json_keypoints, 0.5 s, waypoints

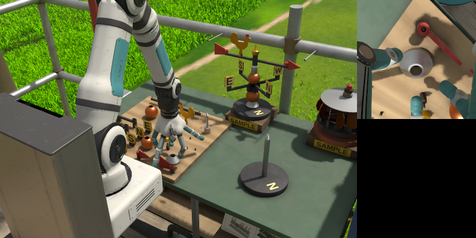R 454 71 66, 0 0 -100, 26 97 0, 66, tips 0 -41 147, 109 -35 133, 24 33 147, -24 33 147, -112 -36 130. Base. Camera -421 -590 901, 68 49 -54, 56 -83 -5
{"arm": {"points": [453.9, 71.6, 185.9, 442.9, 30.1, 66.0, 465.0, 112.8, 65.9], "thumb": [0.0, -41.1, 146.7], "index": [108.9, -35.2, 132.8], "middle": [23.9, 32.9, 146.6], "ring": [-23.7, 33.0, 146.8], "little": [-111.8, -36.1, 130.2]}, "base": [0.0, 0.0, 0.000]}

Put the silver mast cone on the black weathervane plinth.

{"arm": {"points": [454.7, 71.7, 148.2, 443.6, 30.1, 28.3, 465.8, 112.9, 28.2], "thumb": [0.0, -40.4, 146.1], "index": [112.6, -36.3, 129.1], "middle": [24.4, 33.2, 146.8], "ring": [-23.8, 33.3, 146.9], "little": [-113.4, -36.7, 128.5]}, "base": [-0.1, 0.1, 0.000]}
